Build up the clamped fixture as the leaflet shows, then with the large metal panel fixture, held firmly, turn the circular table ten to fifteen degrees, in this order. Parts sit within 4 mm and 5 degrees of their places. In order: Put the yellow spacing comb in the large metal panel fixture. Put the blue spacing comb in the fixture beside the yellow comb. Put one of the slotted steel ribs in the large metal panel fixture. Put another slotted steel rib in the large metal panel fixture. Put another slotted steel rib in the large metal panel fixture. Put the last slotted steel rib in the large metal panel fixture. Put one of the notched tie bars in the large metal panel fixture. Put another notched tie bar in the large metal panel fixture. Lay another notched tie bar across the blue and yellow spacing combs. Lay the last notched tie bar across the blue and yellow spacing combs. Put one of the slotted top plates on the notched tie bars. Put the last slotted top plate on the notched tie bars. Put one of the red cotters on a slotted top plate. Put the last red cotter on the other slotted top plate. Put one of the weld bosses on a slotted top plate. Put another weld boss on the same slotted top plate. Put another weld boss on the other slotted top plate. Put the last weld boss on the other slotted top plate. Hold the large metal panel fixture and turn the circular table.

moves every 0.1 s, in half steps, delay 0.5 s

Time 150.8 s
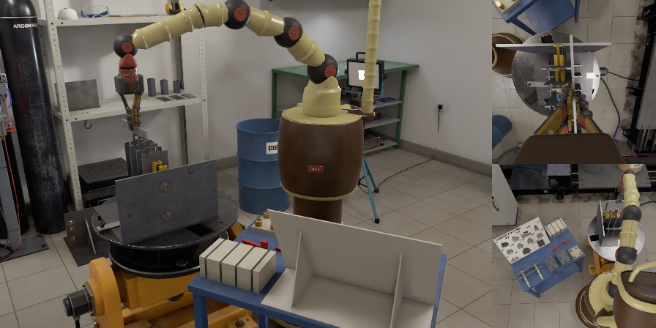C520 R394608655501600500418501443004e490514692

R504600500
R504580500
R504562500
R504538500
R504520500499500502500
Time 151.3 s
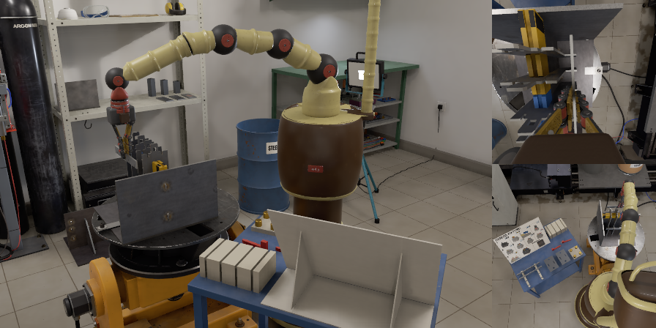C520 R385638659501600500416501445004e479535692

R503504499
R503498502
hold
hold
hold
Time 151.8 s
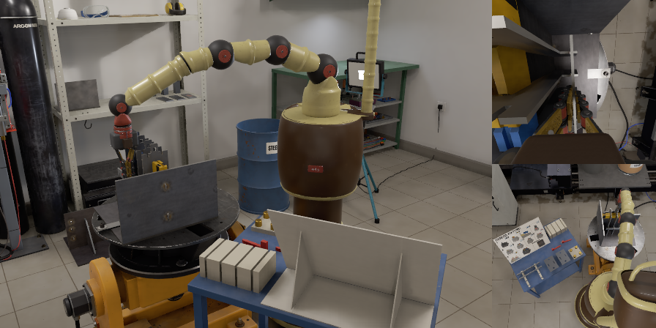C520 R385660659500600500416500445004e477548691

hold
R506492501
R509492501
hold
hold
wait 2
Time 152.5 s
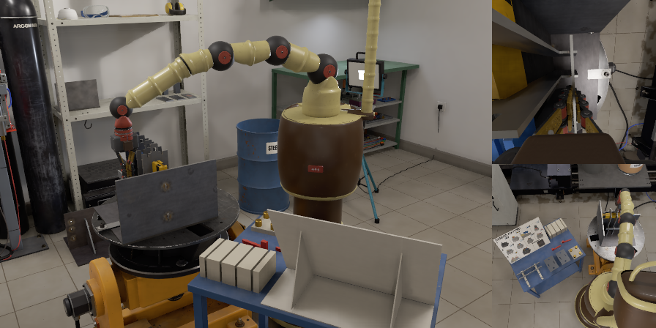C520 R385661659500600500416500445004e477548691

hold
hold
hold
hold
hold
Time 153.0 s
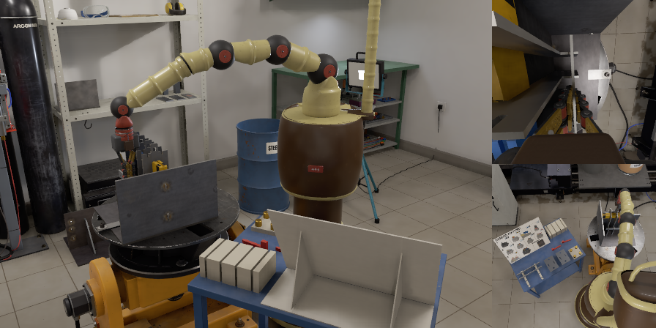C520 R385661659500600500416500445004e477548691

R503496502
R502498504
R504502505
R504502505
R504502505
R504502505
R503504502
R503506502
R504506500
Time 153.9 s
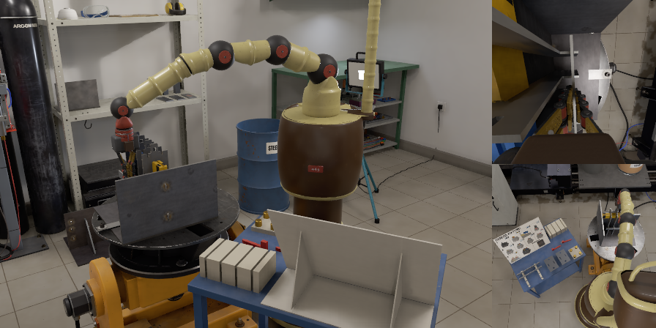C520 R385662659500600500416500445004e477548691

R503504502
R503504502
R503504502
R503506502
R502504501
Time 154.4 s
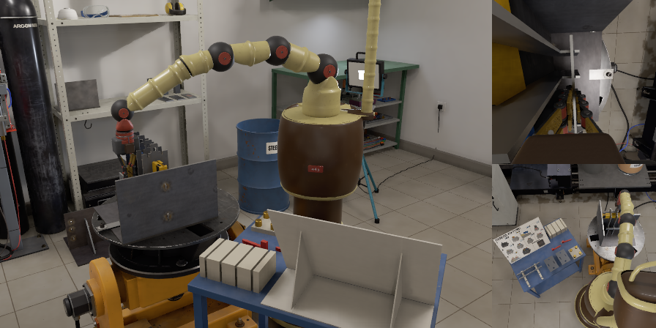C520 R386664660500600500416500445004e477550691

R502504501
R502502501
R503504502
R503506502
R503506502
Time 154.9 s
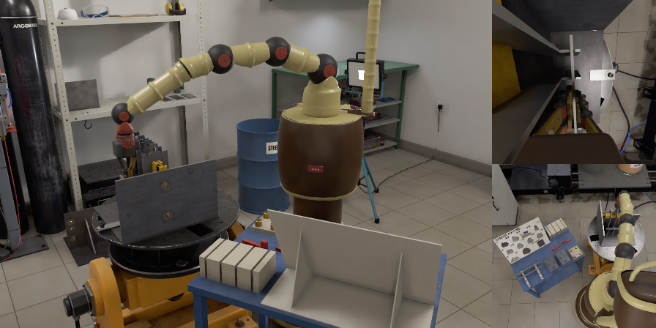C520 R386667660500600500416500445004e476552691

R503504502
R503500502
R503498502
hold
hold
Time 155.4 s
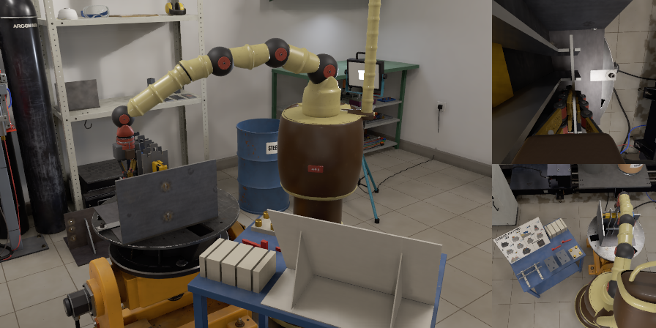C520 R386670660500600500416500445004e476554691

hold
R503496502500502500516
hold
hold
hold
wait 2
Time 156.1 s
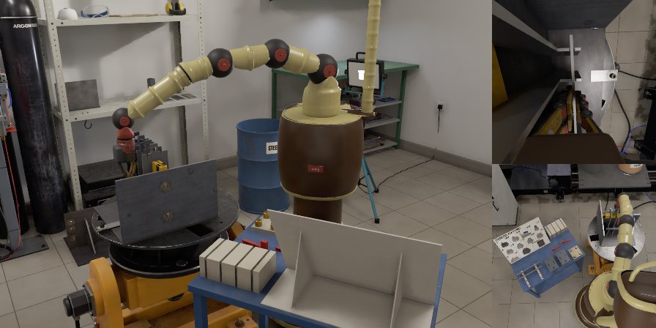C520 R386671660500600500416500445004e476555691

hold
hold
hold
hold
R502484501
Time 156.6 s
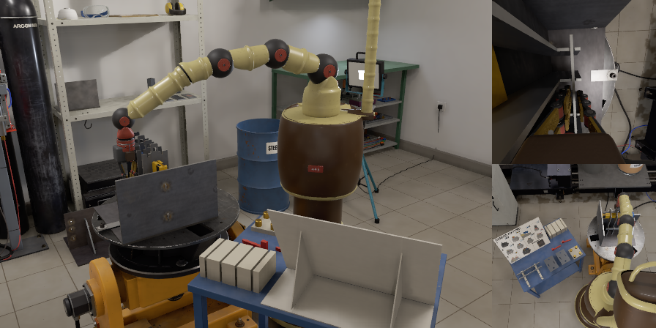C520 R386671660500600500416500446017e476555691

R503470502
R503448502
R504430500
R502402501
R503384502
R503370502
R506366501
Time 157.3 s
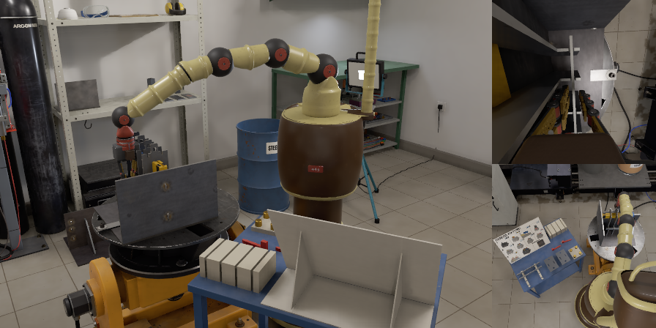C520 R385669660500600500416500446022e476553691

R507362500
R513364498
R531374488501498498500
R555390475499496497500
R582412460500496500500
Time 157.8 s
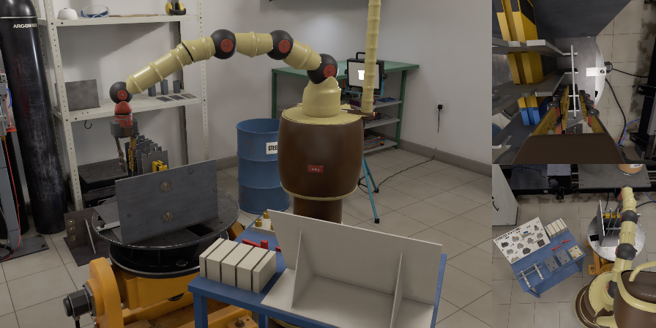C520 R386644660499600500416499446022e480536692

R603434449500494500500
R616460443501494498500
R618478443499494497500
R619496441499492497500
R619504441499490497500
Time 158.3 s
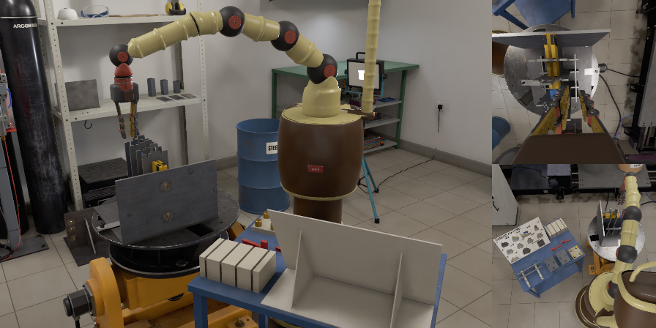C520 R391612657499600500417499445022e488515693

R621510442501490498500
R621512442501492498500
R621516442499492497500
R618518443499490497500
R619518445499490497500
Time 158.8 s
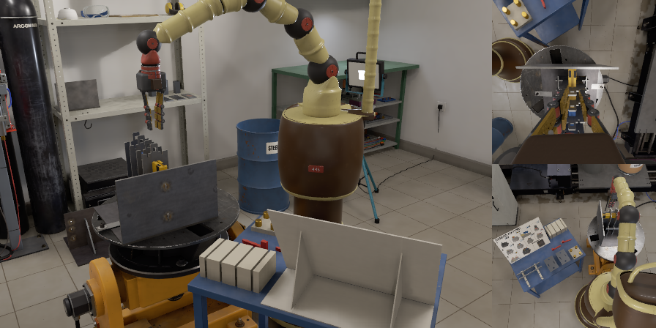C520 R420603642499600499420499440022e508495689

R620518444498492499500
R620520444498492499500
R619520445499490497500
R620524448499490497500
R620524448498492499500
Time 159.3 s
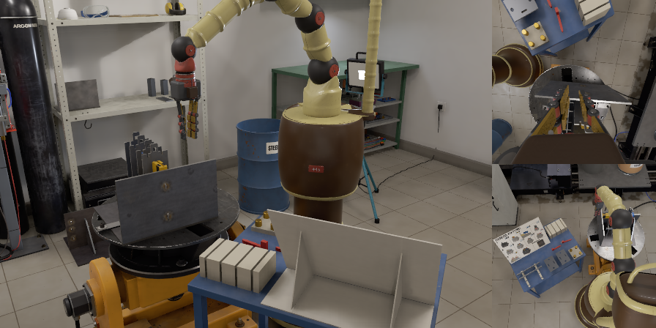C520 R451607626499600500425500434022e524487684

R621528449498492499500
R620530451499490497500
R619536453499490497500
R618540454498492499500
R617542456498492499500
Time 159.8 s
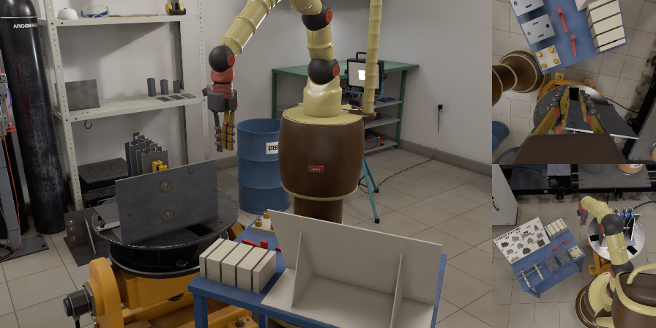C520 R482614611500600500431500428022e538484678

R617544456499490497500
R616548455499490497500
R613550456498492499500
R615550457498492499500
R613552458498490499500
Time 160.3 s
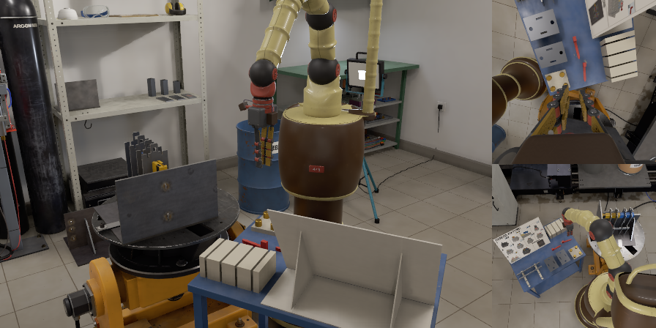C520 R513623598499600500436500423022e550486670

R612552457499490497500
R612554457499492497500
R610554456497492498500
R611556459497492498500
R611556459499492497500
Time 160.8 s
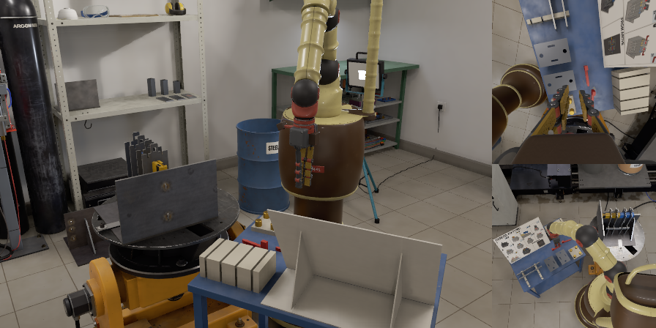C520 R544636585499600501443500418022e562492658

R609558458499492497500
R609558458498494499500
R606556459497496498500
R597552463497496498500
R582548468
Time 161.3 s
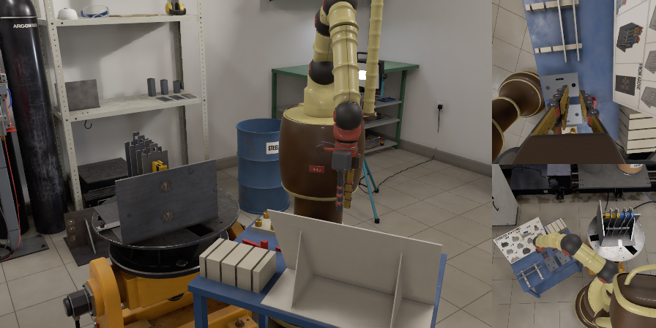C520 R574651574499600501449500414022e576504645

R565540474
R549530480
R529522490
R516514493
R507506497
